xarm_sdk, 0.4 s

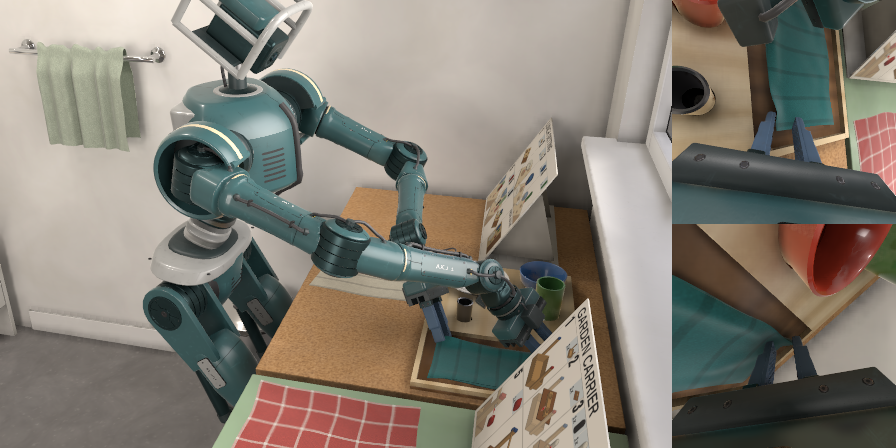R 711 -104 792, 66 12 -74, 30 86 41, 24. L 503 -115 791, 46 -40 -79, -22 -91 34, 25. Base. Camera 657 -1284 1616, -28 85 -45, 95 31 0
right.set_servo_cartesian([710.8, -104.4, 792.4, 151.2, 32.4, 144.5])
right.set_gripper_position(188)
left.set_servo_cartesian([503.3, -114.7, 791.4, 156.9, -30.8, -1.4])
left.set_gripper_position(195)
base.move(0.0, 0.0, 0.0)

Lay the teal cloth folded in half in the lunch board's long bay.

right.set_servo_cartesian([689.5, -108.9, 829.4, 151.3, 29.2, 143.0])
right.set_gripper_position(327)
left.set_servo_cartesian([484.2, -105.3, 832.1, 158.1, -30.3, -5.1])
left.set_gripper_position(311)
base.move(-0.1, -0.1, 0.0)
